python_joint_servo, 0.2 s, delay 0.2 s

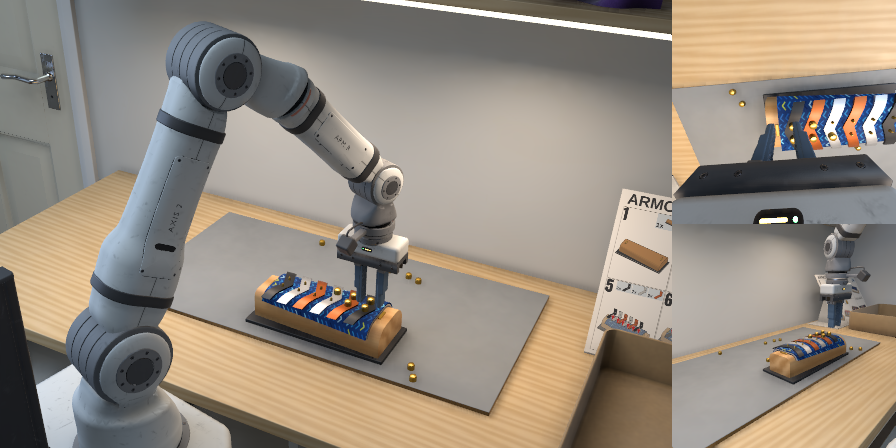R joints 14 20 116 1 44 -24, 505 -106 119, 0 1 -100, -18 98 1, 25. Torso joints 449. Camera -480 -769 896, 70 53 -47, 61 -80 1
arm.servo_j([0.237, 0.352, 2.020, 0.011, 0.771, -0.424])
arm.gripper.move(0.025)
torso.move(0.449)

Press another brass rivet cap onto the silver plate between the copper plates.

arm.servo_j([0.451, 0.438, 2.012, 0.003, 0.693, -0.632])
